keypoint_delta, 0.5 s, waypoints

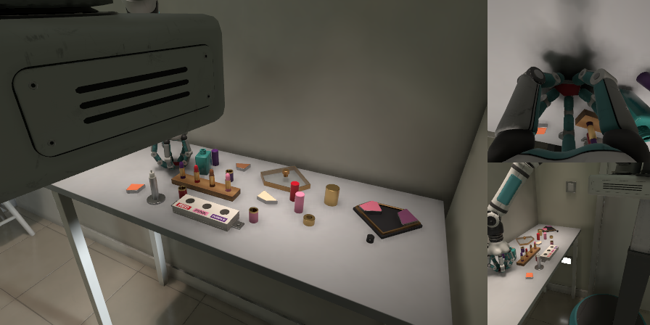R -224 438 854, 0 100 0, 57 0 -82, 34, tips 0 -26 146, 23 -7 145, 15 21 146, -13 18 144, -24 -7 146. Base. Camera 454, -1 46 89, 100 1 0

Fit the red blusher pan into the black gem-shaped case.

R511445495500501493500501505t500501499i498500499m498496499r500500500l505501498 B500500500
